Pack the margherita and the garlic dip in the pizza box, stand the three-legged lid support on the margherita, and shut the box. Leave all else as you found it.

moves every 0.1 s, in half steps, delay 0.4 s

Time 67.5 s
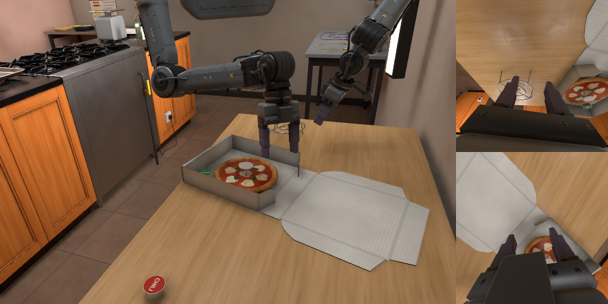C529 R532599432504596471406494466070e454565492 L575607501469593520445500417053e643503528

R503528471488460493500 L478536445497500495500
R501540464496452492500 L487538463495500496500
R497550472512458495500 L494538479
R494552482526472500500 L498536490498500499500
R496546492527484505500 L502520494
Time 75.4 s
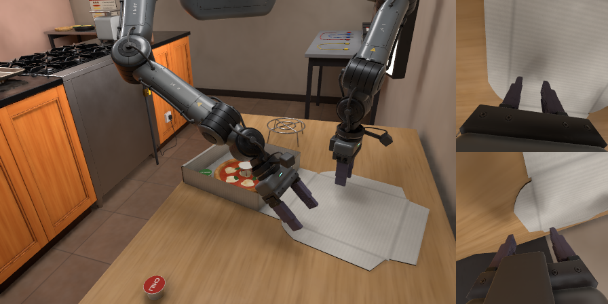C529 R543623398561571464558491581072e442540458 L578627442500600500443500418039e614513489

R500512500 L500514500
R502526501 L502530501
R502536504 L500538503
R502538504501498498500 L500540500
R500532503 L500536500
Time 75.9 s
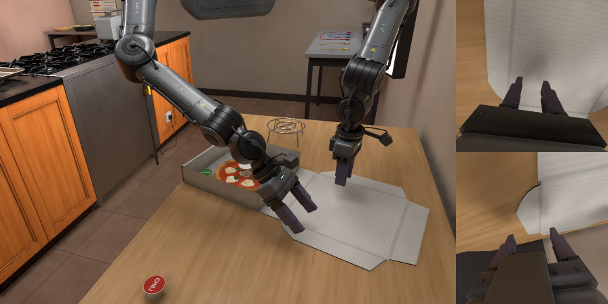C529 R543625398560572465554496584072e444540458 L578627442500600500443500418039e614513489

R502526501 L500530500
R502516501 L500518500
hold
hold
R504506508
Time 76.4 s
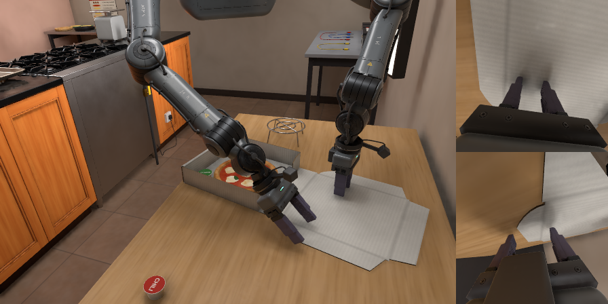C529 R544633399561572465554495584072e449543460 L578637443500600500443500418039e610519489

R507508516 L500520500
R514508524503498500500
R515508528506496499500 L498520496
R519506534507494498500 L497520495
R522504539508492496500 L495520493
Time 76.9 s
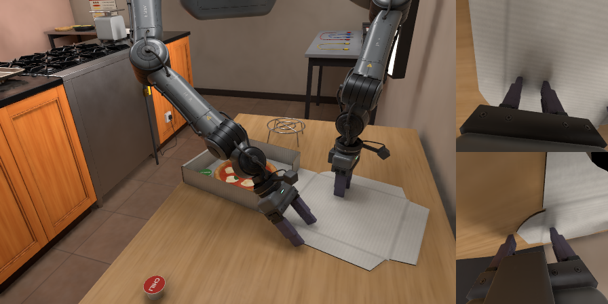C529 R544635399560571464554496584072e451543461 L578637443500600500443500418039e610519489

R522504539
R522502539
R522492539 L497520495497500500503
R522478539
R524468540507494495506
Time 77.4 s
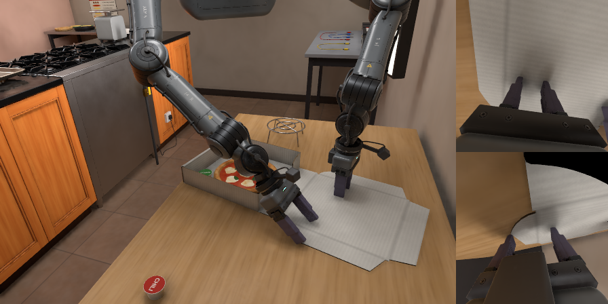C529 R545635401560572465553496584076e450544461 L578637442500600501443501418038e610519489

R524468540
R523480538
R499492502
hold
hold
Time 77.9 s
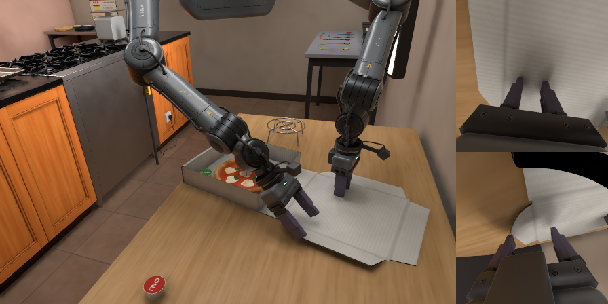C529 R546630402560572465553497585076e447543460 L578637442500600501442501418037e610519489

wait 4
R496500499
hold
hold
hold
R484508479499502502500
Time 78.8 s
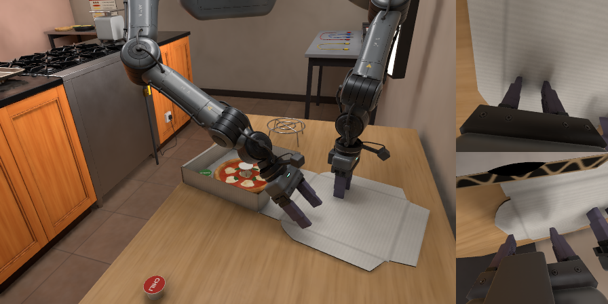C529 R549628406563571469551493586072e446542460 L578637441500600500442500418041e609519488

R470518457497504503500 L500520500
R472524459497504503500
R482526475496504502500
R492526488
R494522498
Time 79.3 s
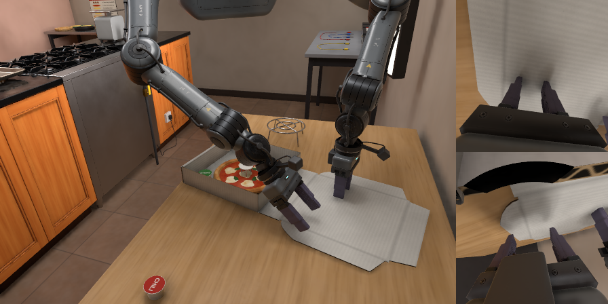C529 R546629403562572468552494585072e446542459 L578637441500600500442500418041e609519488

R499512502
R499508502
R502508507
R509508515503500500500
R513508521503498500500 L498520499
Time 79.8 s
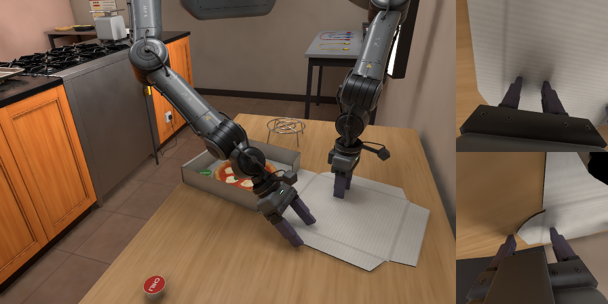C529 R543635398560571465554496584072e450543461 L578637441500600500442500418041e609519488

R517508530504496498500
R519506534505494497500 L497520495
R521506538507494498500 L495520493
R522506539508494496500
R522502536 L495520493
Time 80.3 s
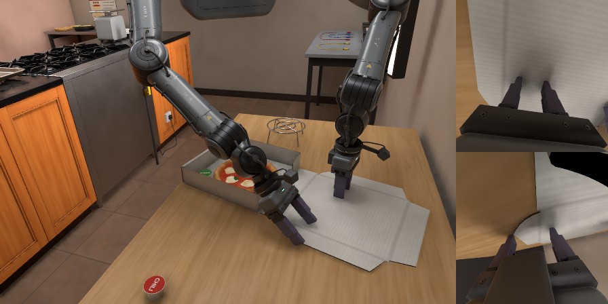C529 R544635400560571465554496584073e450544461 L578637441500600500442500418041e609519488

R522492536508494496507
R522478539
R524470540 L497520495
R522472539
R520484535
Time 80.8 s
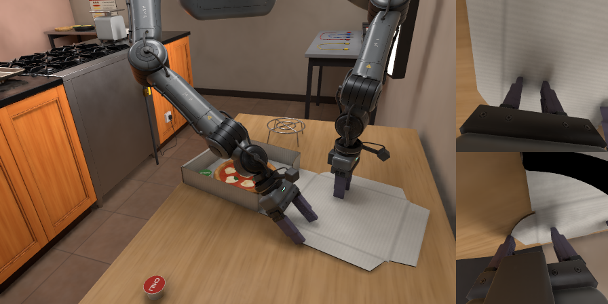C529 R545634401560571465554496584076e450544461 L578637441500600501442501418038e609519488

R517498530
hold
hold
hold
hold
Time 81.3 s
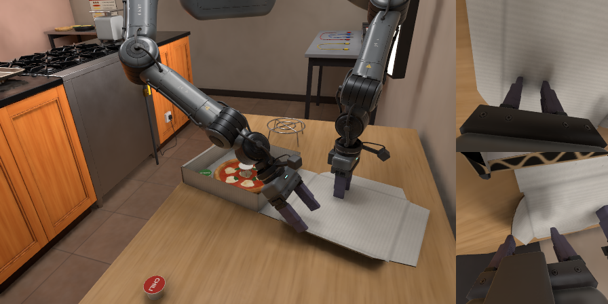C529 R546627403561572466553495585075e445542459 L578637441500600501442500418038e609519488

R502512510 L498520499
R491518495507494495500 L500520500e490508497
R487520487 L502520501e490506497
R486518483503498500500 L502520504
R489518488503496500500
R494518498
R502512507
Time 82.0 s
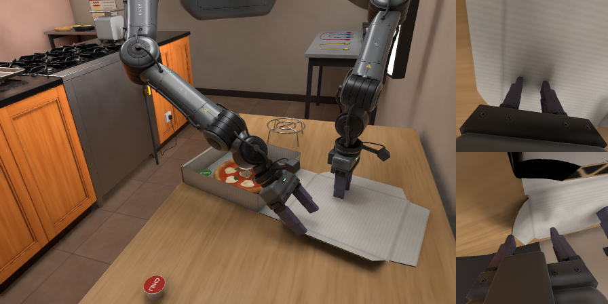C529 R545629401563571468551493586073e446542459 L578637441500600500442500418038e609519488

R507506514501500498488
R507500514 L502520501
R507496511500500500478 L500520500
R508490512 L498520499
R515484523503498500476 L498520496
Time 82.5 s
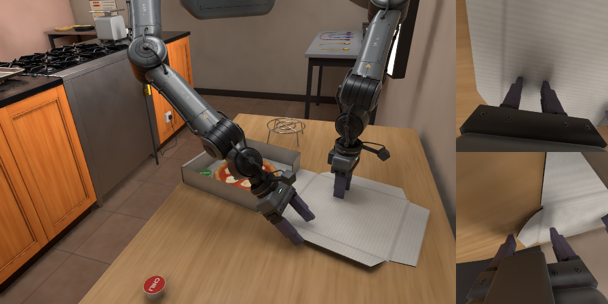C529 R544633400564571471549491587073e450542460 L578637441500600500442500418038e609518488

R522484533
R527486543 L497520497
R530488548503496500500 L498520499
R531490547499500502500 L500520500
R526494537499502502500 L502520501
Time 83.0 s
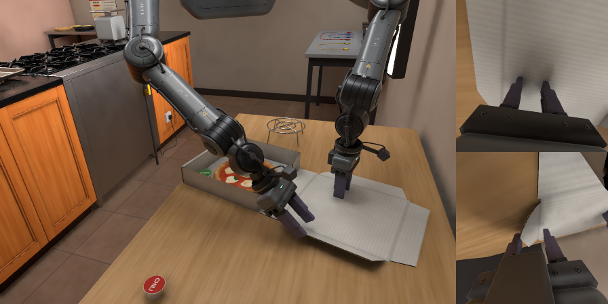C529 R544630399563571469551492585043e448541459 L578637441500600501442500418038e608518487

R523498535499500502500
R525504536497500500500 L502520504
R528512539497504500500
R526520537496506502500
R524528533495506503500
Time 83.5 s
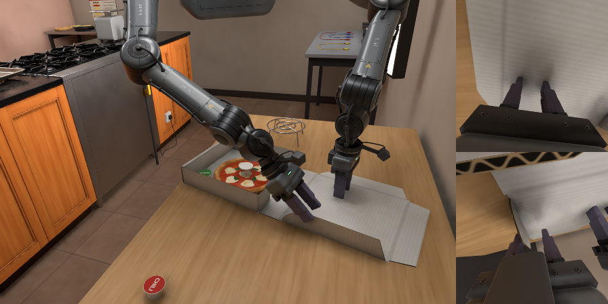C529 R550627407561572467553494585041e446542460 L578637441500600500442500418038e608519488

R516534524496504505500
R507536516497504503500 L503518505
R499528507 L508508509495500503500
R496520507 L513494519491500505512
R498520509502500501500 L527482540491500505500
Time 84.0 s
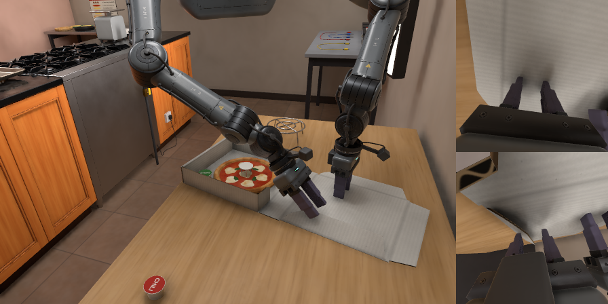C529 R555630413557572459558500582041e450545463 L578637441500600500442500418038e609519488

L535476552492500506525
L541484560497500503500
L540496562503500500514
L530502551
L521502538501500498500
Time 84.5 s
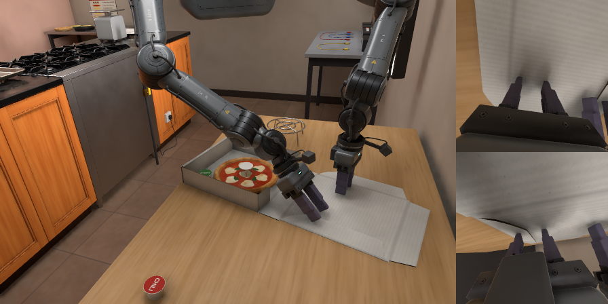C529 R556633414555571456560504580041e453547465 L581635445497600495442494419044e617517493

L512500520501500498500
hold
hold
L497502503
hold
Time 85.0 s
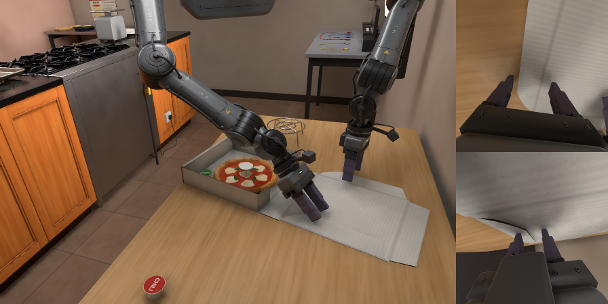C529 R556633414555570455560504580041e453547465 L590633458496600494442493419072e628513504

hold
L499502504
L499504507
hold
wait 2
R495520506 L499512502
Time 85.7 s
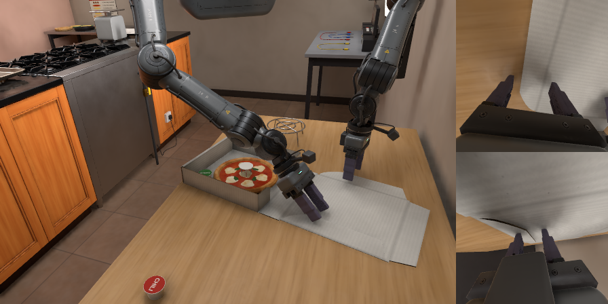C529 R556633414555570455560504580041e454547465 L590633459496600495442494418072e629513505

R496520502 L497522500
R496520505 L496526502
L497522503e489508488
L500514503
L499512502
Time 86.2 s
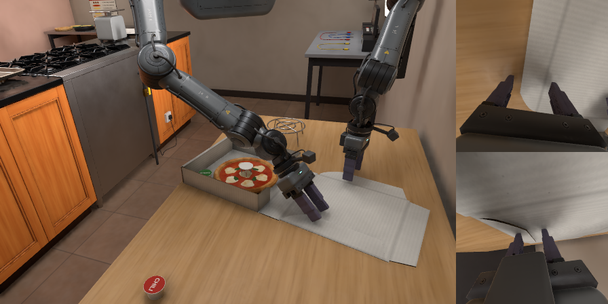C529 R556634413555570455560504580041e454547465 L590634459496600495442494418072e628514505

L495512496
L489510488
R495520512 L484510482495500503500
L481508476493500505500
R496520515 L474506468489500507500
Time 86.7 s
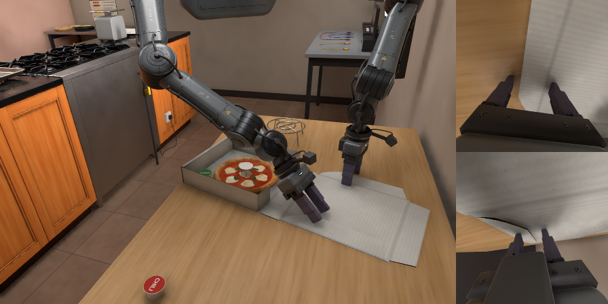C529 R556634413555570455560504580041e454547465 L590637458497600496442495418072e626515502

R494520513 L472506464488500508500
R493522512 L475506471
L476504475
L476492475
L478478474
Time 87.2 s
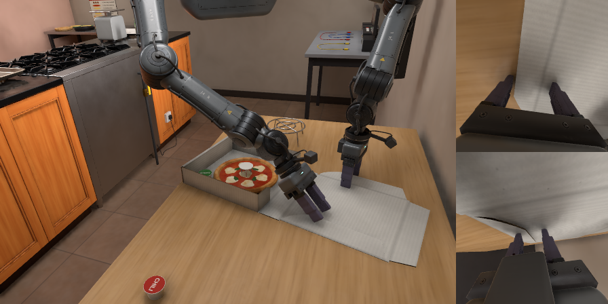C529 R557633413555570455560504580041e454547465 L588637456497600496443495418073e624516500

L484468484
L494468495495500503500
L497482503
hold
L499500504
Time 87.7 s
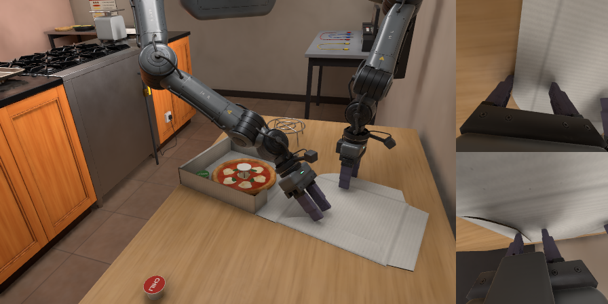C529 R557633413556570455560504580040e454547465 L585635452495600493443492418072e624515499

hold
hold
hold
R494522508 L505510512504502498500
R496522502 L511518522505502497500
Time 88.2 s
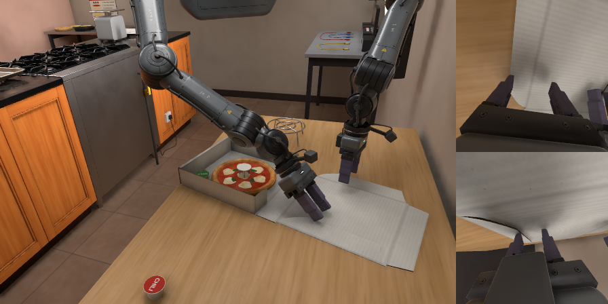C529 R557633413556570455560504580040e454547465 L585630451494599491443489419072e626513501

L512526526505502497500
L516530524505500497500
L510528513
R496520502 L502522504
L499514502
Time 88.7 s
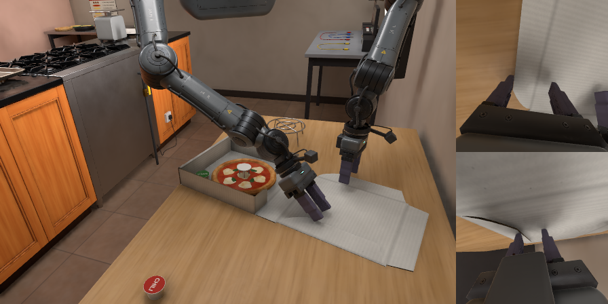C529 R557633413555570456560504580040e455547465 L587633454496600494442493419072e625514501

L497512500
R496520502504500501500 L494510495
L487510487
R497520503 L484508479493500505500
R498520506 L477508471491500505500
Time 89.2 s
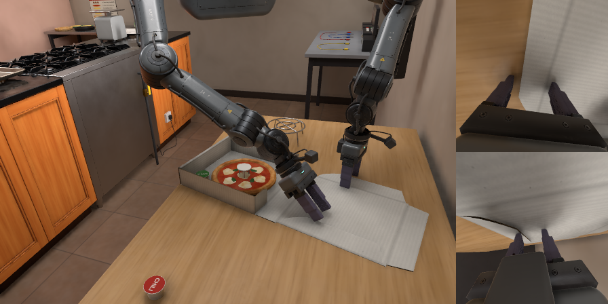C529 R557633413555571456560504580040e455547465 L588637456497600496442495419072e624516501

R499520507 L472508464491500505500
R501520508 L466506456487502510500
R502520510 L472506464
L478504474
L478492474
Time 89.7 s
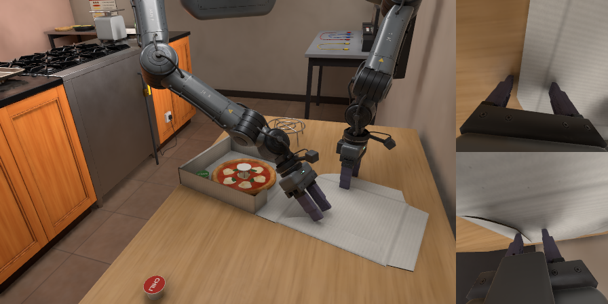C529 R557633413554571455560504580041e455547465 L587637454498600496442496419074e623517499

L477478471488500508506e510484503
L479464475
R503516515 L481462482
L484474484
L486486486
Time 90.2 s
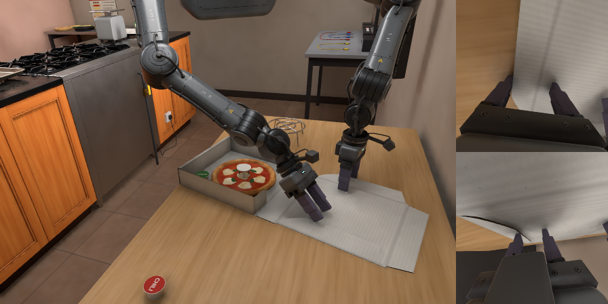C529 R557633413554571454561505579042e455547465 L585636451496600494442493419074e622517498

hold
hold
hold
hold
R501514514 L501502506
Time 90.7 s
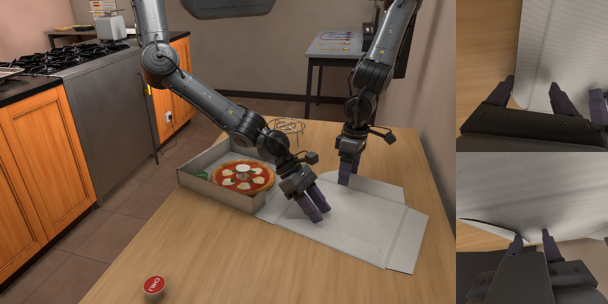C529 R557634412554571454561505579042e456547465 L584631450495600493442491419073e624513498

R500514513 L511508522495500503500
R500514510 L517514530496500505510
L519518531
L510518519499500502500
L502518504496500502500
L497514497497500500489
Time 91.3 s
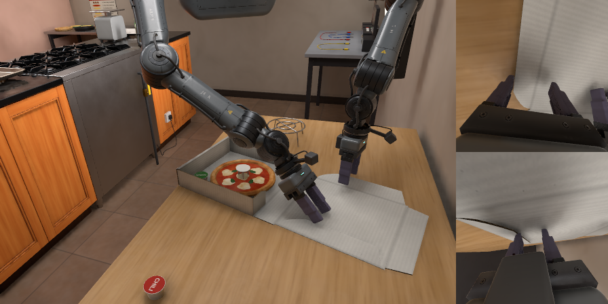C529 R557634412554571455560504580041e456547465 L585632452494599491442489419072e626513501

L494506492500500500478
R500514513 L490500490
R501514514 L490498490499500502471
R503514515 L492490494
R504514517 L490480487499500502489
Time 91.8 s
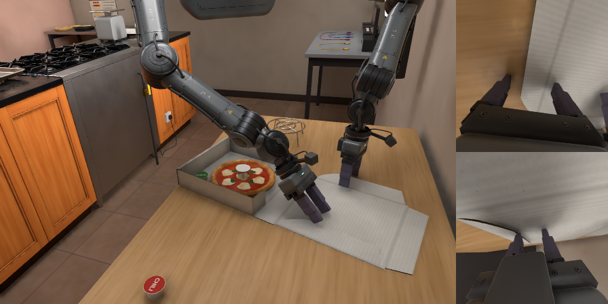C529 R557634412554571455560504580041e456547465 L587636454492599489442487420082e627515504

L484476482
R503514515 L477474471
L471476463497500500500
R501514514 L464480455500500500500
R501516514 L461488450500500500507
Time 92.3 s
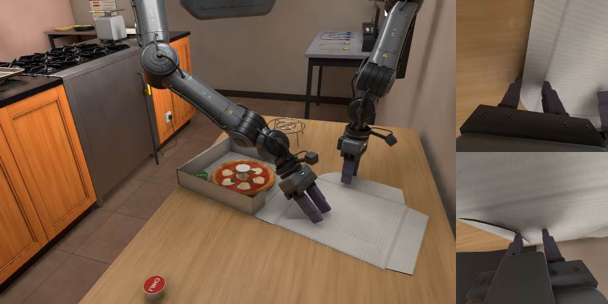C529 R557634412554571454561505579042e456547465 L586634453493599491442488419042e627515503

R502516517 L460498451499500502500
L468508466501498498500
L468512466503498500500
L470520470505498497500
L476528475507498495500
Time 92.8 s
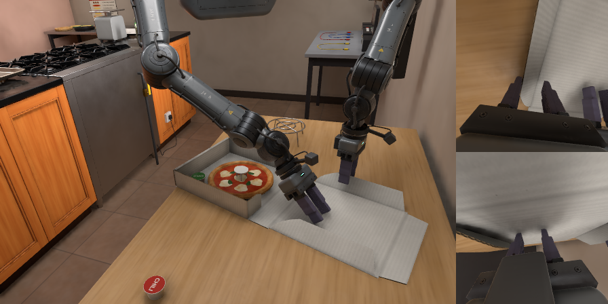C529 R557634412554571455560504580039e456547465 L582629446496600494441493419041e622513496

L478532482505500497500
L482532488503500500500
L487524494500498500500
L487518494500498500500
L490518497
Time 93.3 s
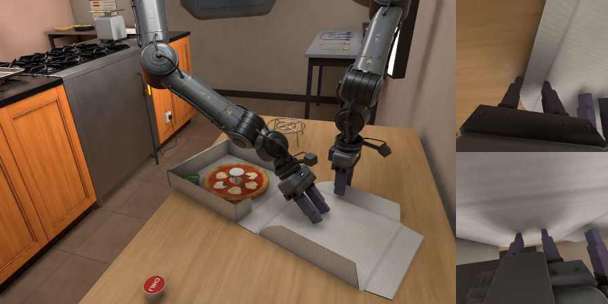C529 R557634413555571456560503580039e455547465 L577634440501600501441502419041e609517487

R496510505
hold
hold
hold
hold
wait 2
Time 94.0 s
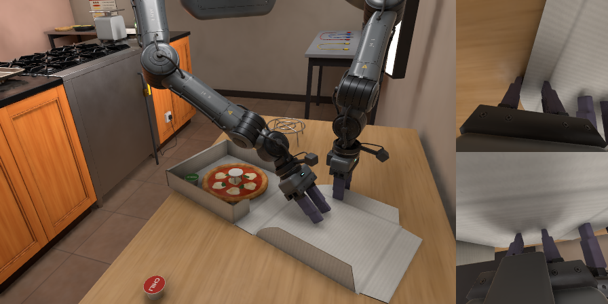C529 R557634413555571457560502580040e455547465 L577636439503600502441503419041e605519485

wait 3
R494496501 L494510498496504507510e507498504
R489484494 L500502497489510514513
R475482474500504500500 L509490502484514516500
R458492460501508498500e473498495 L513482500480514517521
R449498452501510498500 L507484498478508518500
R449502452503510500500 L500492500478504521506
R455508457503510500500 L497496500477502522500
R466514466501508498500 L500494497475500524505
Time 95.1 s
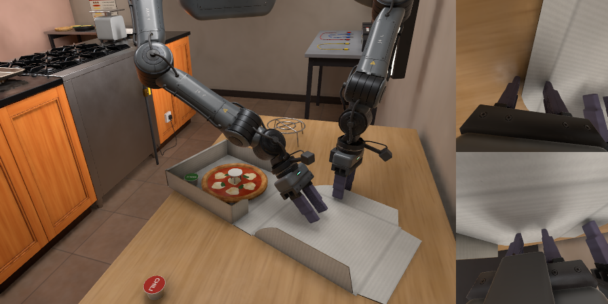C529 R553632409554572456561502579040e452546464 L578635438493599492435489425055e612517489

R480522483 L500496500478500521500
R494526495 L500496500483500514500
R500518500 L500498500491500508500
L500500500
hold
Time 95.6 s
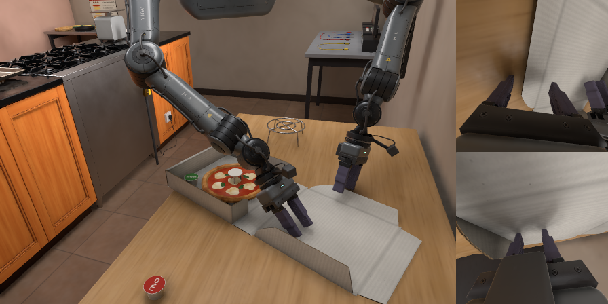C529 R541634398551572453568500573040e447545463 L578632438473592471438461433072e626517503

hold
hold
hold
L502500501
hold
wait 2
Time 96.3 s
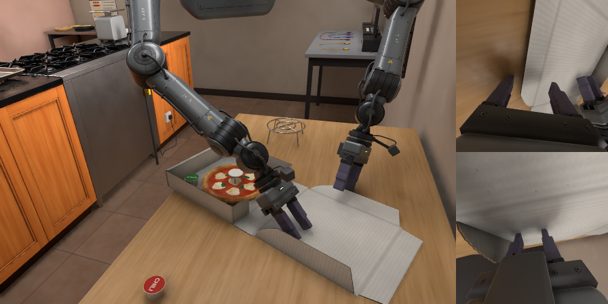C529 R541635398552571452568500574040e448546463 L578632438468588466440453435072e629518508

R496518502 L493502489
R494520501 L487504479
R496520502 L485504480
R497520503 L487502484499502502500
L491502492
L494500495
L494494498
L493486496499500502493
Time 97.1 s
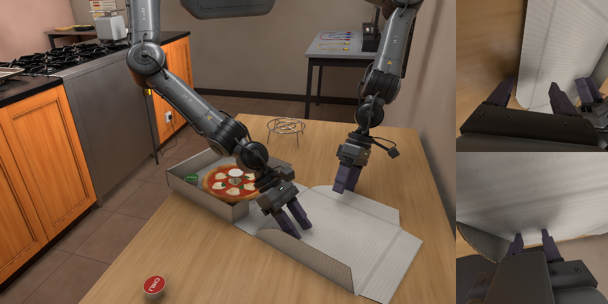C529 R541635398552571452568500574040e448546463 L576632435469589466440454435072e627519505

L492484494501500498500
L492486494504500495485
L489488491508500494500
L484490484510500490483
L480494481513500487500
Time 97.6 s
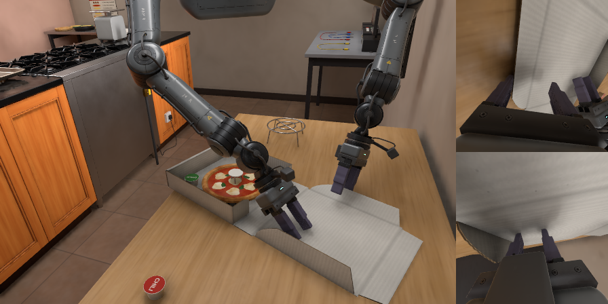C529 R541635398552571452568500574040e448546463 L575631433469589466439454435073e626518504

L477496481517500486490
R501520511 L475498480518500484500e442492442
L472500474517500486500e432492438
R500520510 L472502474514500486500e430500447
L472504471513500487500e426506454
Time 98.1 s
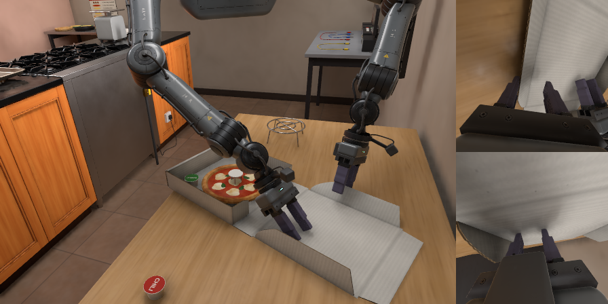C529 R541634397551571452568500573040e448546463 L574629432478594476435467431049e621516497

R498520509 L470508473512500489500
L469514469508500491500
R498520509 L474522476506500492500
L480528481508500494500
L483532486507500495500
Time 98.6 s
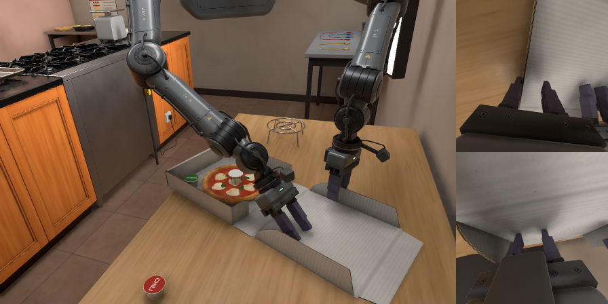C529 R541635397551571452568500573040e448546463 L569629427493599493432490428041e604515483

L489532491503500497500
L493524496500500497500
L496520499
hold
hold
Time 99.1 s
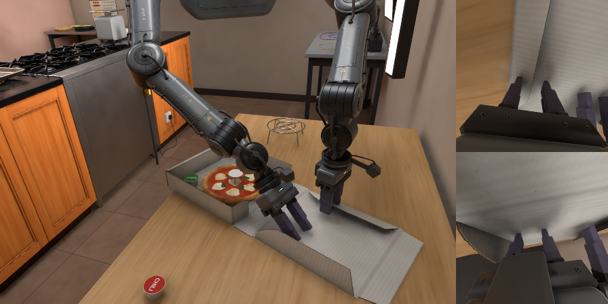C529 R541635397552571452568500573040e448546463 L564635421501600502432502427040e581521476

hold
hold
hold
hold
hold
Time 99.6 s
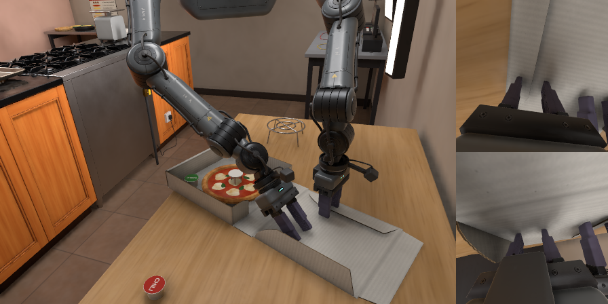C529 R541635397551571452568500573040e448546463 L563636421504600504432506427041e576522476

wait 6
R496500505 L497504500490502510500
R496478502 L502484501484502516500
R497448495502502501500 L509464508484500516500
R496428489500502500500 L518450515487500513500
R492422491498500499500 L525442523491500508500
R494416492497498497500 L527438530495500503500
R497406495495496493500 L521428522495504503500
R503398497490492490500 L512414510492508504500e559442526
